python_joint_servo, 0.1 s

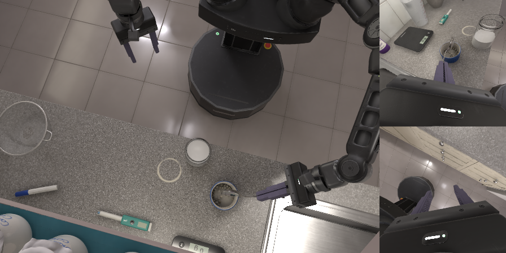R joints 111 20 112 109 -33 73 -32, 432 -329 159, 14 11 -98, 65 -76 0, 66. L joints 9 50 7 58 24 50 -104, 759 123 101, 43 -62 -66, -90 -27 -33, 2. Torso joints 558. Camera 799 -90 968, -21 -5 -98, -25 97 0
right.servo_j([1.930, 0.341, 1.947, 1.907, -0.583, 1.267, -0.560])
right.gripper.move(0.066)
left.servo_j([0.153, 0.868, 0.120, 1.015, 0.417, 0.872, -1.809])
left.gripper.move(0.002)
torso.move(0.558)

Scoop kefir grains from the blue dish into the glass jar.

left.servo_j([0.098, 0.852, 0.092, 0.989, 0.325, 0.873, -1.874])
left.gripper.move(0.000)
